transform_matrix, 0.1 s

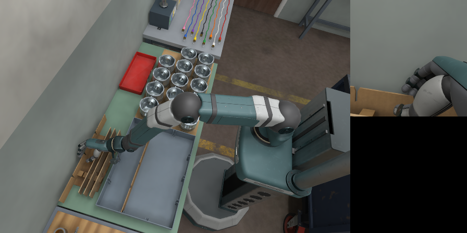R 758 242 70, 42 52 -74, 91 -25 34, 25, tips 15 27 125, 21 67 126, 4 67 125. Base. Camera 391 491 1069, 3 -51 -86, -96 -27 12
matrix: 0.007 0.905 0.424 0.758 0.820 -0.248 0.515 0.242 0.572 0.345 -0.744 0.070; gripper: 0.025; thumb: 0.015 0.027 0.125; index: 0.021 0.067 0.126; middle: 0.004 0.067 0.125
base: 0.000 0.000 0.000

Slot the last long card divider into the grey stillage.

matrix: 0.004 0.906 0.424 0.757 0.820 -0.246 0.517 0.241 0.573 0.345 -0.743 0.063
